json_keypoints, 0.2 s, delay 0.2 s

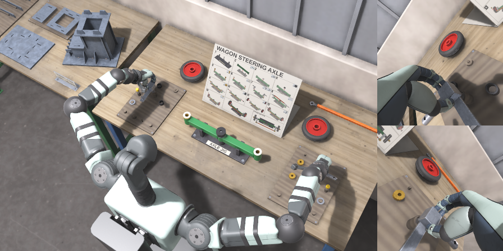R 576 -428 93, 2 2 -100, 100 -1 2, 25, tips 13 21 104, 20 58 105, 5 58 105, -8 36 47. L 578 423 94, 2 -2 -100, -100 1 -2, 25, tips 13 -21 104, 20 -58 105, 5 -58 105, -8 -36 47. Base. Camera -228 -553 1743, 37 36 -86, 55 -83 -11
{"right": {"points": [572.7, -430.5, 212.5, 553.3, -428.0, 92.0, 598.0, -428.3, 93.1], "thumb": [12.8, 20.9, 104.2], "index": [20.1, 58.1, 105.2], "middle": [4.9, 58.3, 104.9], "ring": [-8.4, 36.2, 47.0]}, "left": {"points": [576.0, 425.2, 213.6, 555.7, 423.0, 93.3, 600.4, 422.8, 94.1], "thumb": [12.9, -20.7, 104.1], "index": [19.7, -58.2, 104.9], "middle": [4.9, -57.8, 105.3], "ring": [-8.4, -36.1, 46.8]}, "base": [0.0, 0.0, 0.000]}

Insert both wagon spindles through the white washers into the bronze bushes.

{"right": {"points": [569.1, -403.9, 276.2, 556.2, -402.2, 155.9, 586.1, -402.4, 156.4], "thumb": [14.3, 39.4, 98.2], "index": [18.6, 45.7, 101.5], "middle": [4.4, 49.8, 101.8], "ring": [-8.4, 36.3, 46.8]}, "left": {"points": [570.9, 399.4, 277.4, 557.2, 397.6, 157.3, 587.2, 397.4, 157.6], "thumb": [14.2, -40.9, 97.4], "index": [18.8, -48.5, 102.4], "middle": [4.6, -46.5, 101.1], "ring": [-8.3, -36.2, 46.7]}}
